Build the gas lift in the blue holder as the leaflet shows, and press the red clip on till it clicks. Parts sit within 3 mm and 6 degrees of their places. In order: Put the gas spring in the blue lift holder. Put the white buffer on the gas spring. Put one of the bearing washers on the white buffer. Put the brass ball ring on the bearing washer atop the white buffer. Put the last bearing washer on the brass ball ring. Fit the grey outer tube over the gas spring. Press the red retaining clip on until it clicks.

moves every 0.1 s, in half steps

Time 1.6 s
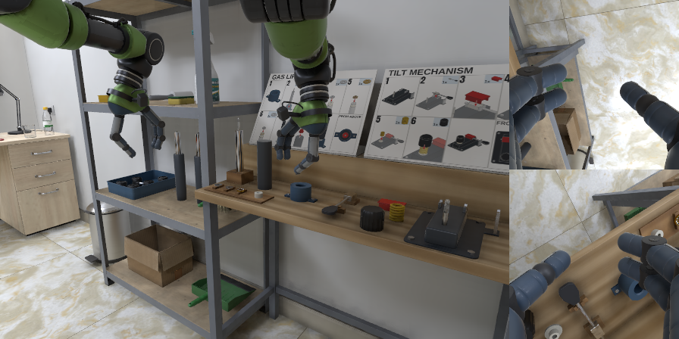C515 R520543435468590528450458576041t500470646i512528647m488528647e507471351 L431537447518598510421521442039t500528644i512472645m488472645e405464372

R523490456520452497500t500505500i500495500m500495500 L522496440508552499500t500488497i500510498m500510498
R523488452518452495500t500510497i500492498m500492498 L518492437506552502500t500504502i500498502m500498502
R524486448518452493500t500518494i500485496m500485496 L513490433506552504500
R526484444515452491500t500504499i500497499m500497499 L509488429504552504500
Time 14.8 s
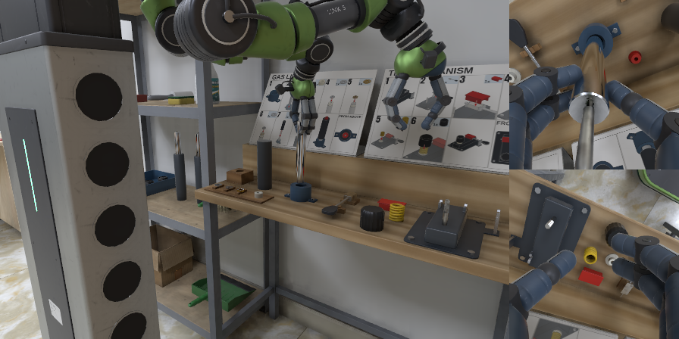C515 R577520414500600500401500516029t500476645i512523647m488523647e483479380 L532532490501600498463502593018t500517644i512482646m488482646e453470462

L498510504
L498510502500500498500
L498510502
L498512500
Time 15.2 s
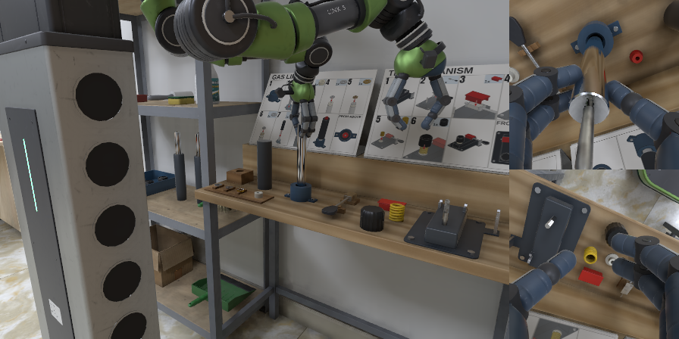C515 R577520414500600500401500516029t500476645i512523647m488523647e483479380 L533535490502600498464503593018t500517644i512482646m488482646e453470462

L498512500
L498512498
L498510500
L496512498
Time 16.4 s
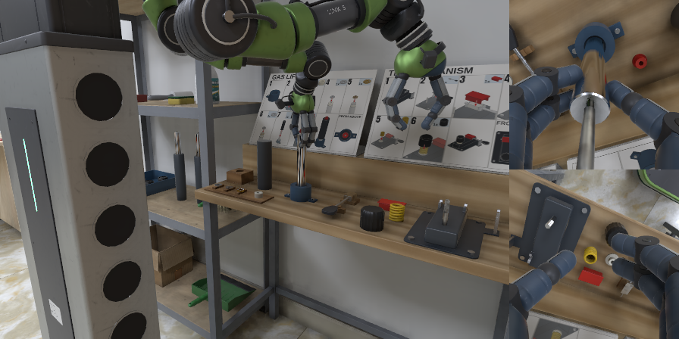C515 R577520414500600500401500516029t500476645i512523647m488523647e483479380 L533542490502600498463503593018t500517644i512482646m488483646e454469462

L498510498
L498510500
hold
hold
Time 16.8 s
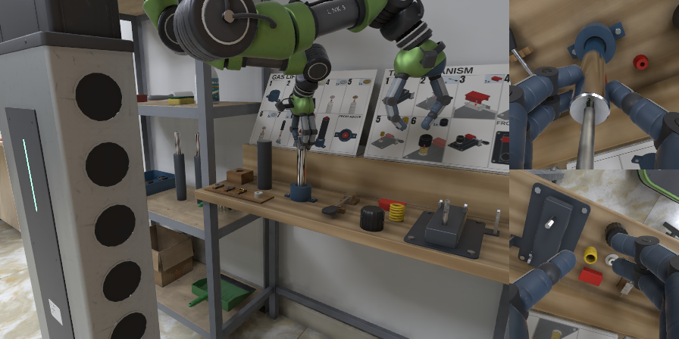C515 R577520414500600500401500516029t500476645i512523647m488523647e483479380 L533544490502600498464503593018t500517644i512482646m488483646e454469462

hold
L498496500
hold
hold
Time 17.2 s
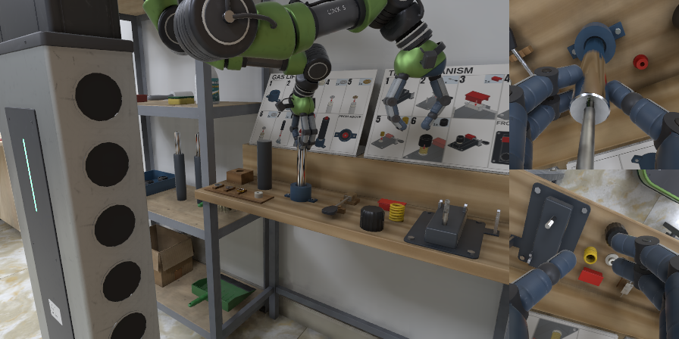C515 R577520414500600500401500516029t500476645i512523647m488523647e483479380 L533543490502600498464503593018t500517644i512482646m488483646e454469462

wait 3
L496496498t500484494i500515494m500515494
L496498498t500493498i500507498m500506498
Lt500501500i500499500m500499500
L498496500t500502500i500498500m500498500
Lt500503500i500497500m500497500
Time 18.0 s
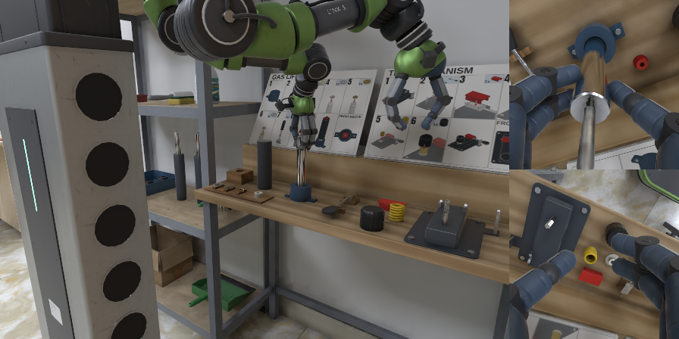C515 R577520414500600500401500516029t500476645i512523647m488523647e483479380 L533543490502600498463503593022t500519645i512480646m488481646e454469462

L498492500t500503500i500496500m500496500
L496470500t500507500i500493500m500493500
L496448500t500502500i500498500m500498500
L494436498t500501500
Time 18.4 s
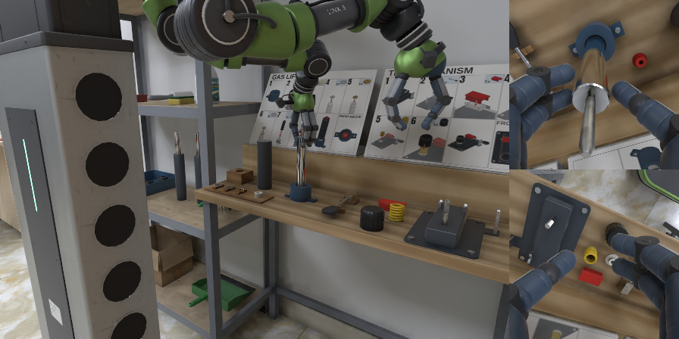C515 R577520414500600500401500516029t500476645i512523647m488523647e483479380 L533540490502600498463503593032t500525645i512475646m488476646e453470462

L490440495t500503500i500498500m500498500
L471464484m500497500
L448492474t500501500i500499500m500499500
L424536473502500502500t500495500i500504500m500504500
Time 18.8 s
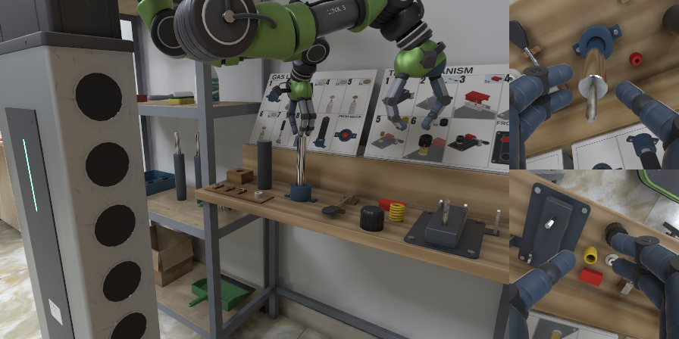C515 R577520414500600500401500516029t500476645i512523647m488523647e483479380 L530533488502600498463503593036t500527645i512474646m488474646e449472461

L409570482t500498500i500503500m500503500
L404598501t500495499i500504499m500504499
L407612516502498502500t500488496i500510497m500510497
L410618526t500501501i500500501m500500501
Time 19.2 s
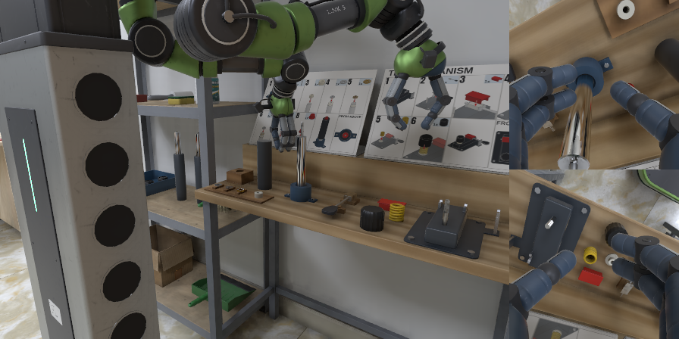C515 R577520414500600500401500516029t500476645i512523647m488523647e483479380 L516546487501600499463501593024t500521644i512479645m488479645e437476459

L414620528i500498501m500498501
L421616521
L433608515
L452590507t500501500
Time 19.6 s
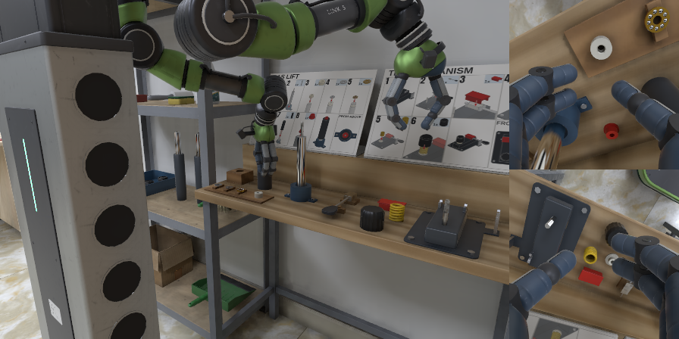C515 R577520415500600500401500516029t500476645i512523647m488523647e483479380 L503565491501600499463501593029t500524646i512477646m488478646e430478460

L472568502
L488540499
hold
hold
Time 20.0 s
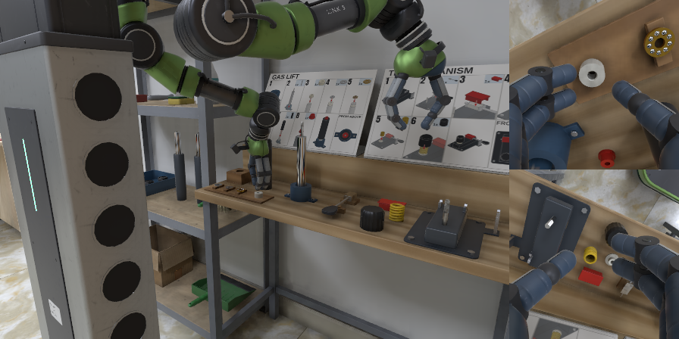C515 R577520414500600500401500516029t500476645i512523647m488523647e483479380 L500573491501600499463501593030t500524646i512477646m488478646e431478460

hold
L498500500500500502500
hold
hold
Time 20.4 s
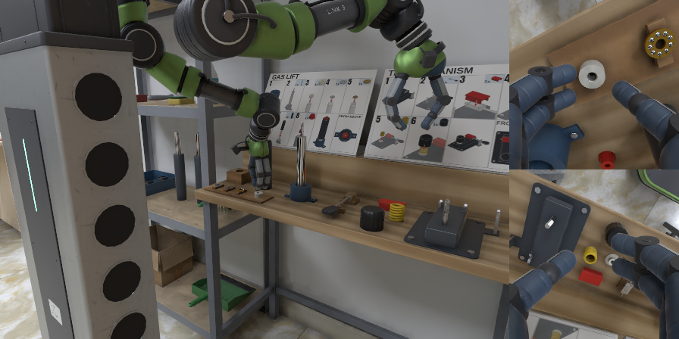C515 R577520414500600500401500516029t500476645i512523647m488523647e483479380 L500574491500600500463501593030t500524646i512477646m488477646e432478460

hold
L498514500502498500500
L498528500
L498536500
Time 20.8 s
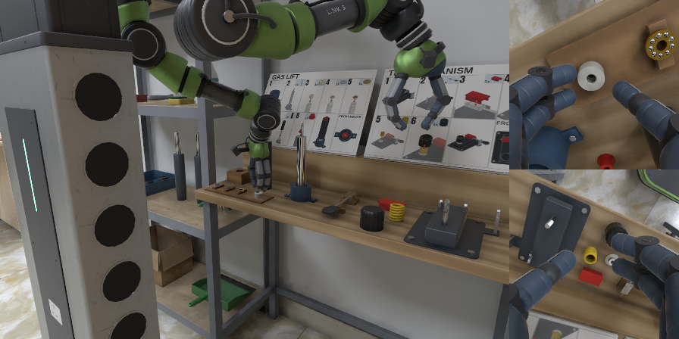C515 R577520414500600500401500516029t500476645i512523647m488523647e483479380 L500576491500600500462500593030t500524646i512477646m488477646e433478460

L500532500t500496500i500504500m500504500
L498524500t500495500m500505500
L498514500t500495500i500505500
L498506500t500495500i500505500m500505500
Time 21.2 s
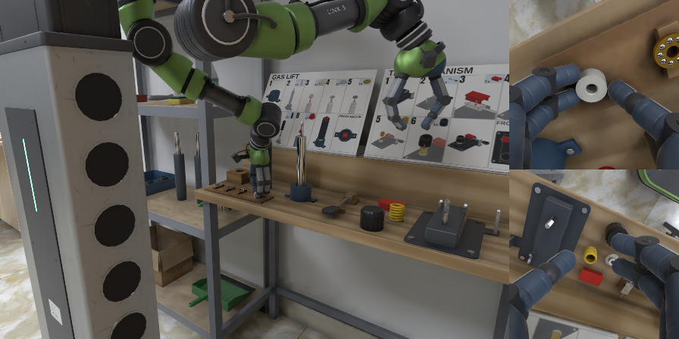C515 R577520415500600500401500516029t500476645i512523647m488523647e483479380 L500580492500600500462500592022t500520646i512480646m488481646e436477461

L498504500t500496500i500505500m500504500
Lt500498500i500501500m500501500
Lt500494498i500503499m500503499
Lt500490496i500506497m500506497
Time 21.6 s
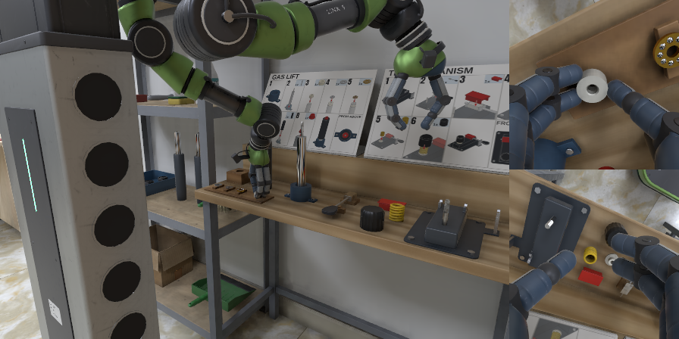C515 R577520414500600500401500516029t500476645i512523647m488523647e483479380 L500580492500600501462499592019t500519646i512482647m488483647e437476461

Lt500489495i500507497m500507497
Lt500489496i500509497m500508497
hold
L498498498t500491497
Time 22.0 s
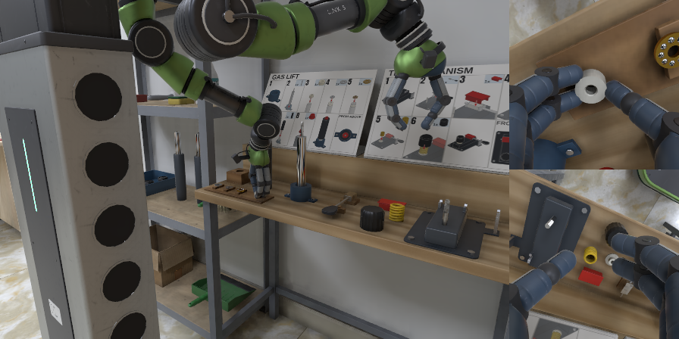C515 R577520414500600500401500516029t500476645i512523647m488523647e483479380 L500580492500600500462500592017t500517645i512482646m488484646e437476461

L498476498
L502450498
L514414499
L528388498
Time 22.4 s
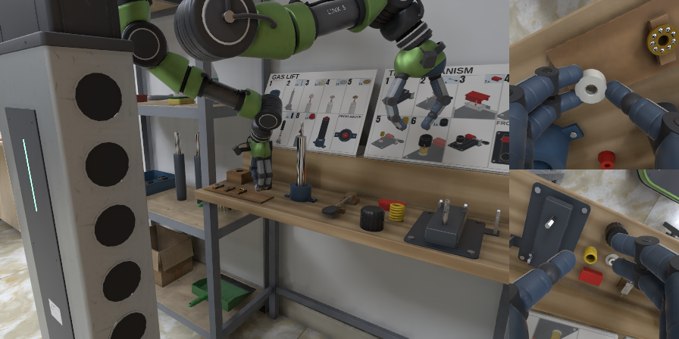C515 R577520415500600500401500516029t500476645i512523647m488523647e483479380 L502572492500600500462500592017t500517645i512482646m488484646e433477460

L540372493498500498500
L547366491
L549364487
L551364486498500500500
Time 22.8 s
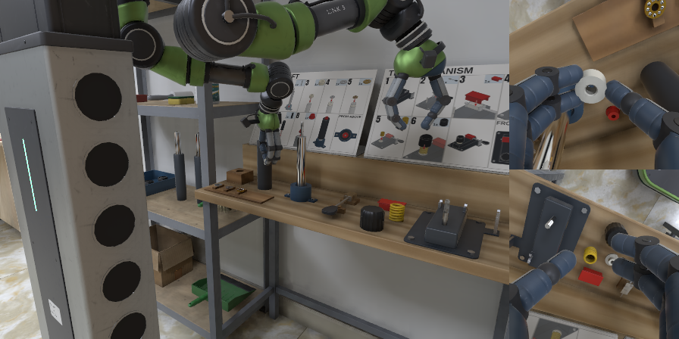C515 R577520414500600500401500516029t500476645i512523647m488523647e483479380 L509552490501600500462501592017t500517645i512482646m488484646e432478460

L551362484
L553362486498500500500
L559368490
L568378495496500500500
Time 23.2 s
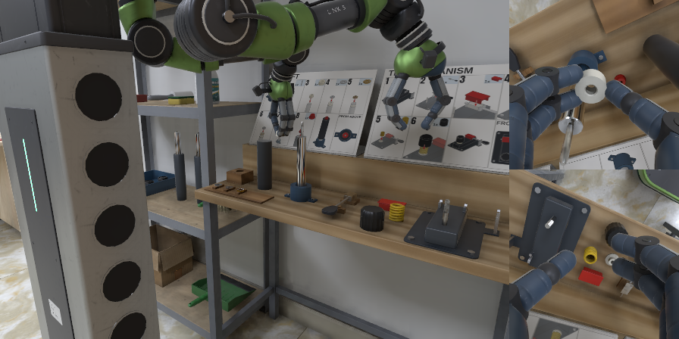C515 R577520414500600500401500516029t500476645i512523647m488523647e483479380 L518530489501600499462501592017t500517645i512482646m488484646e437476460

L578402503
L581430508
L565464510498500500500
L545486509
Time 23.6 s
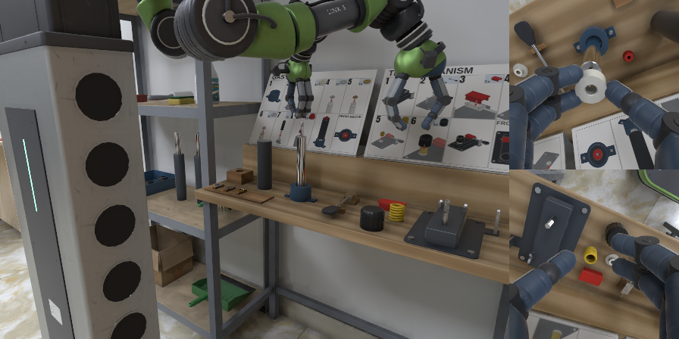C515 R577520414500600500401500516029t500476645i512523647m488523647e483479380 L530520490501600497462503592017t500517645i512482646m488484646e450471462

L524498504
L508500503500500498500
hold
L498500500
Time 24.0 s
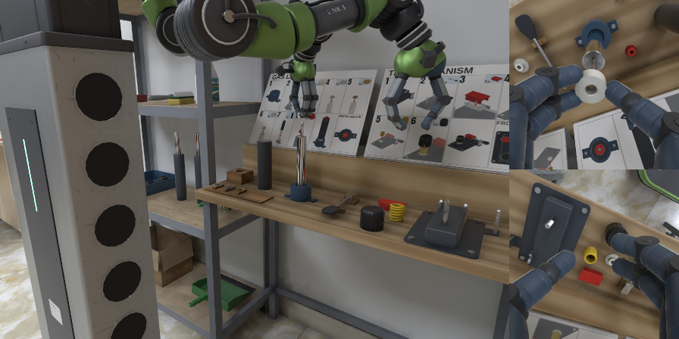C515 R577520414500600500401500516029t500476645i512523647m488523647e483479380 L532520490501600497462503592017t500517645i512482646m488484646e453470462

hold
hold
L498500500
L498504500
L498508500
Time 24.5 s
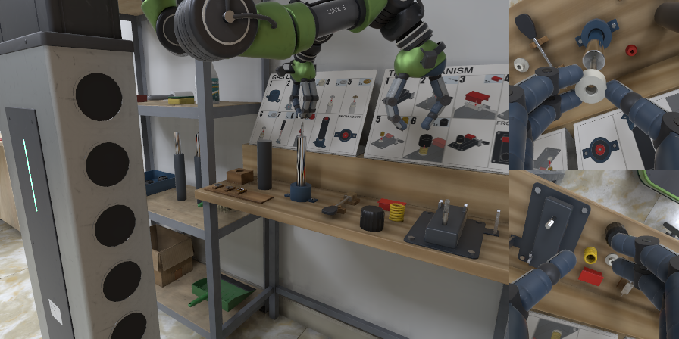C515 R577520414500600500401500516029t500476645i512523647m488523647e483479380 L533521490501600497462503592017t500517645i512482646m488484646e453470462

L498512500
L498514500
L498514500
L498514500
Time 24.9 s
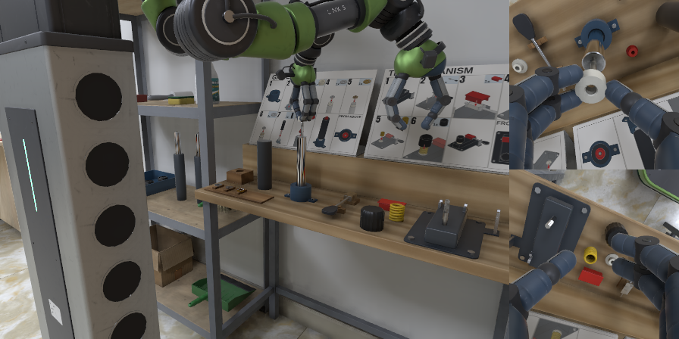C515 R577520414500600500401500516029t500476645i512523647m488523647e483479380 L533523490501600497462503592017t500517645i512482646m488484646e453470462

L496514500
L496514498
L496514498
L498514498
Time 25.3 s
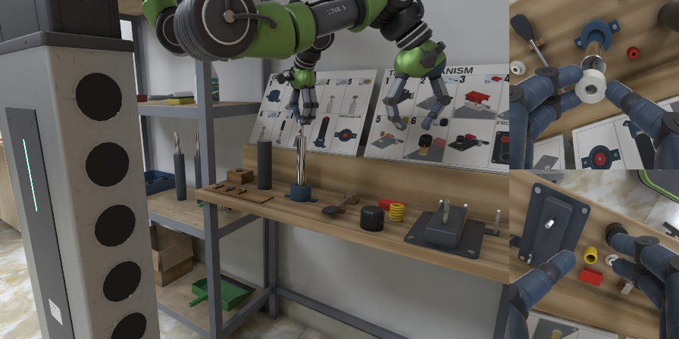C515 R577520414500600500401500516029t500476645i512523647m488523647e483479380 L533525490501600497462503592017t500517645i512482646m488484646e453470462

L498514500
L498514500
L496514500
L496514500
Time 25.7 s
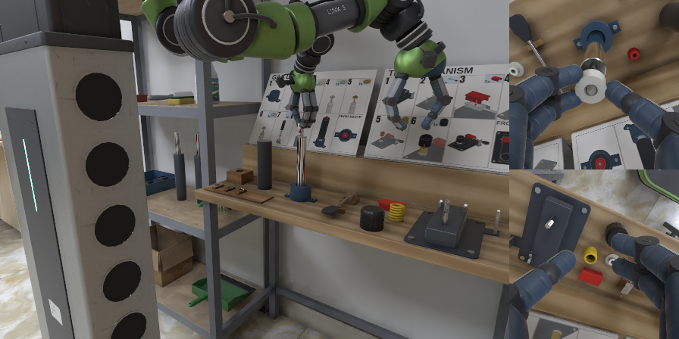C515 R577520414500600500401500516029t500476645i512523647m488523647e483479380 L533528490501600497462503592017t500517645i512482646m488484646e453470462

L496516500
L496516500
L498514500
L498514498
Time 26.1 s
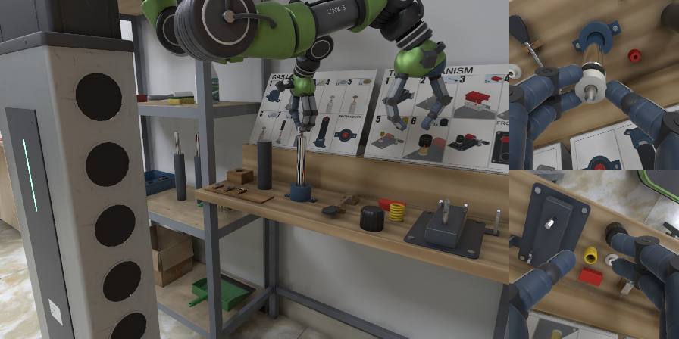C515 R577520414500600500401500516029t500476645i512523647m488523647e483479380 L533530490501600497462503592017t500517645i512482646m488484646e453470462

L498514498
L498514498
L496514500
L498514500
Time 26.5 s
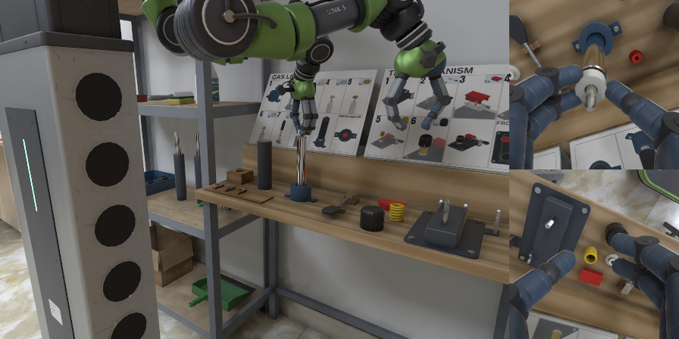C515 R577520414500600500401500516029t500476645i512523647m488523647e483479380 L533533490501600497462503592017t500517645i512482646m488484646e453470462

L496514500
hold
hold
hold
Lt500494498i500507498m500506498
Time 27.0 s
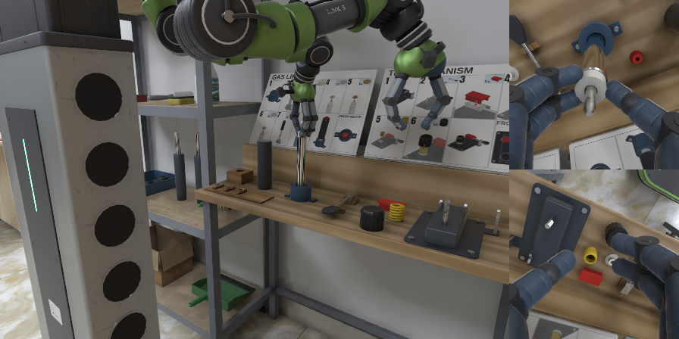C515 R577520414500600500401500516029t500476645i512523647m488523647e483479380 L533534490502600497462503592017t500517645i512482646m488483646e454470462

L498502500t500498499i500502499m500502499
Lt500501500i500499500m500499500
L496498500
L496482500t500501500i500498500m500498500
L494464498t500502500i500498500m500497500
L487460491500496500500t500502500i500498500
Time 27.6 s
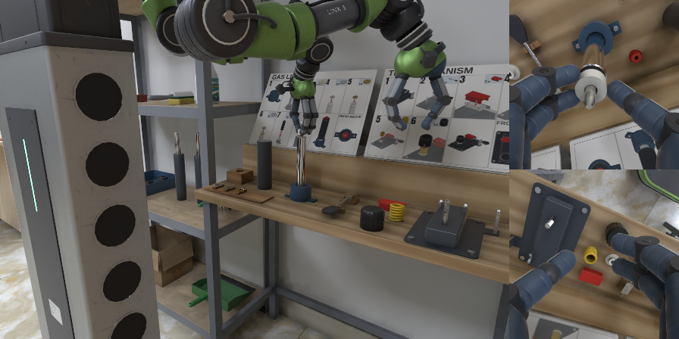C515 R577520414500600500401500516029t500476645i512523647m488523647e483479380 L533531490502600497462503592022t500519645i512480646m488481646e453470462

L473470482500490500500t500504500i500496500m500496500
L444492476500482500500t500505500m500496500
L416514476500476500500t500502500i500499500m500499500
L393536491500474502500m500500501
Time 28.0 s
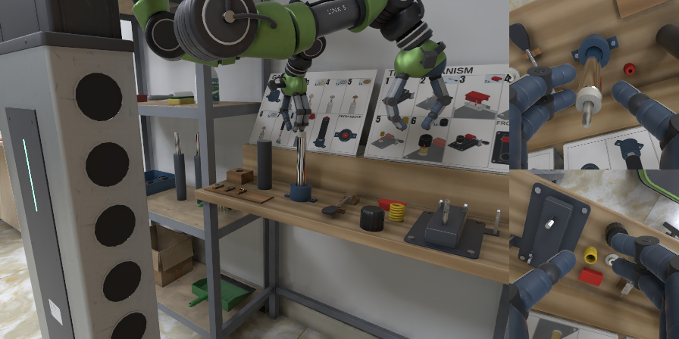C515 R577520414500600500401500516029t500476645i512523647m488523647e483479380 L524530487502600498453503588029t500523645i512477646m488478646e447473461

L385552512502474502500t500499501
L384562536502474502500t500500501
L387566552502476502500
L392568564500476502500
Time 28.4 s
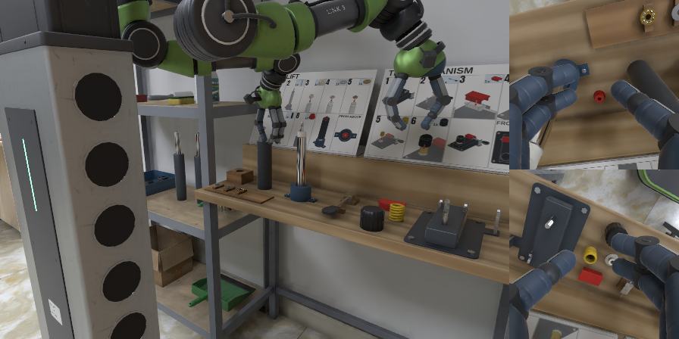C515 R577520414500600500401500516029t500476645i512523647m488523647e483479380 L506540492501600499441502581028t500523646i512477646m488478647e433477460

L394568567500478502500
L397568571502480500500
L397568571502480500500
L397568571502482502500
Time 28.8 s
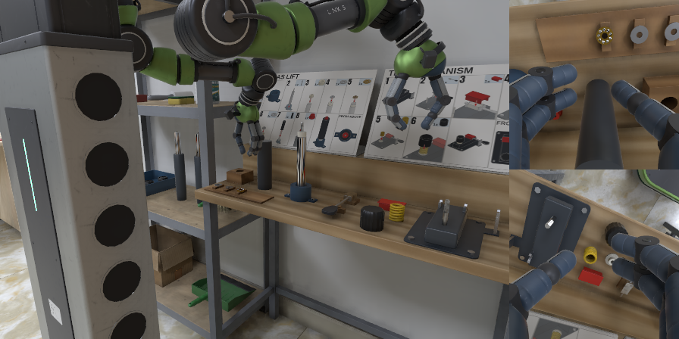C515 R577520415500600500401500516029t500476645i512523647m488523647e483479380 L491551503501600499433502574028t500523646i512477646m488478647e423479461

L397570569502482502500
L394572565502482502500
L398576559502480500500
L409578544502482500500
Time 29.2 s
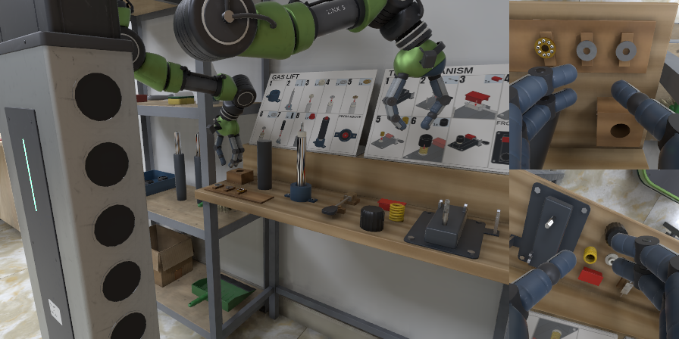C515 R577520415500600500401500516029t500476645i512523647m488523647e483479380 L474563514501600499425501566028t500523646i512477646m488478647e418480460

L424578531502484500500
L449568518502488502500
L470554508
L488532503
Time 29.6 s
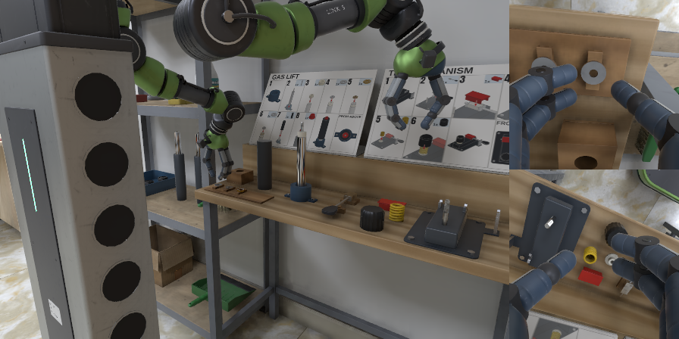C515 R577520415500600500401500516029t500476645i512523647m488523647e483479380 L467573517500600499421500562028t500523646i512477646m488478647e417480461

L496516500
hold
hold
hold
L498512498
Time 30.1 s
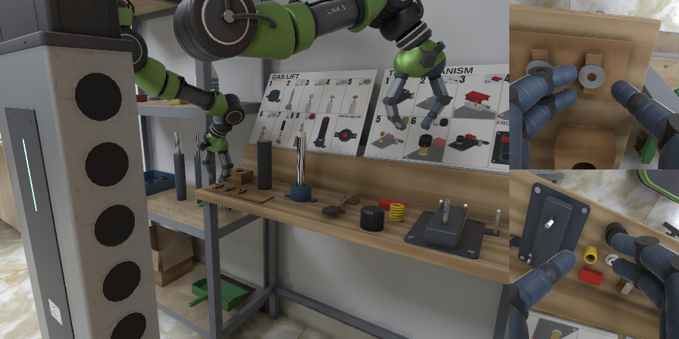C515 R577520415500600500401500516029t500476645i512523647m488523647e483479380 L466575517500600500421500561028t500523646i512477646m488478647e418480461

L498526500
L498532500
L498530500t500495500i500503501m500505500
L498522500502498498500t500494500i500504501m500506500
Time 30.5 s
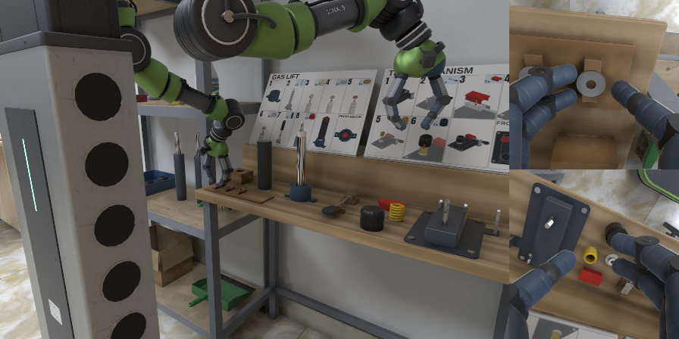C515 R577520415500600500401500516029t500476645i512523647m488523647e483479380 L466579517500600500421500562027t500523646i512478646m488479647e420480463

hold
L498506498t500496500i500506500m500505500
L498504498500500500500t500497499i500503499m500502499
Lt500493497i500505498m500505498
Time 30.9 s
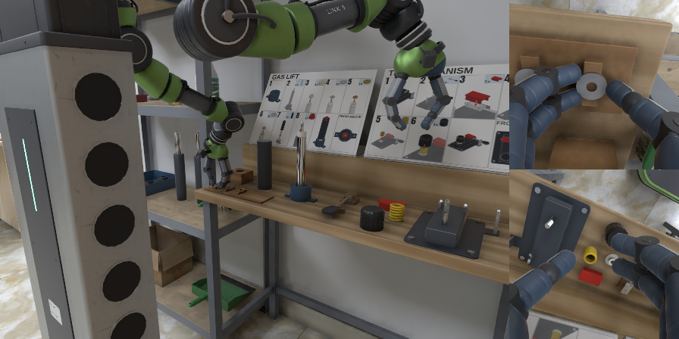C515 R577520414500600500401500516029t500476645i512523647m488523647e483479380 L466580517500600500421500561020t500519646i512481647m488483647e420480463

Lt500489496i500508497m500508497
Lt500489496
Li500509497m500508497
hold
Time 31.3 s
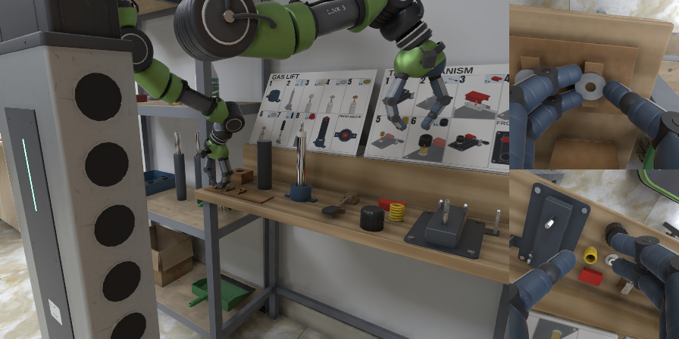C515 R577520414500600500401500516029t500476645i512523647m488523647e483479380 L467580517500600500421500561016t500516645i512481646m488484646e421479463

hold
L498478498
L504450496500502500500
L525418488500506500500
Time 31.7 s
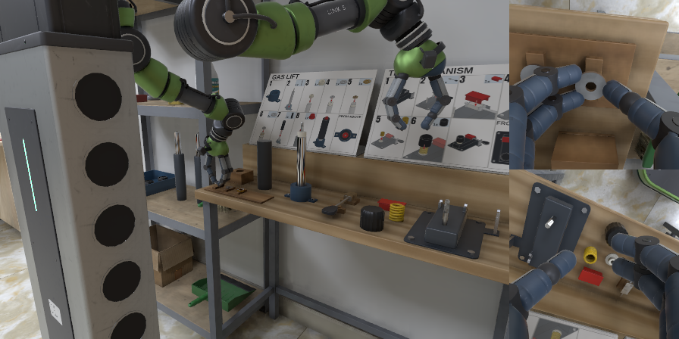C515 R577520415500600500401500516029t500476645i512523647m488523647e483479380 L467576517500600500421500561016t500516645i512481646m488485646e419480462

L549398477500510500500
L572390467500514500500
L585390460500516498500
L595392457498518498500
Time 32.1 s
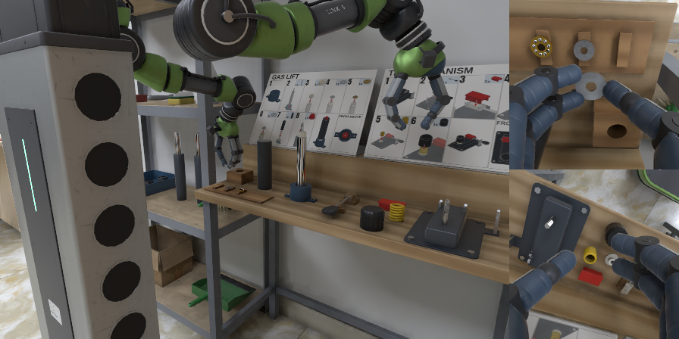C515 R577520414500600500401500516029t500476645i512523647m488523647e483479380 L478560512500600501426500567016t500516645i512481646m488485646e418480460

L597394457498518498500
L599394457498518498500
L597394455498520498500
L597392455498520498500
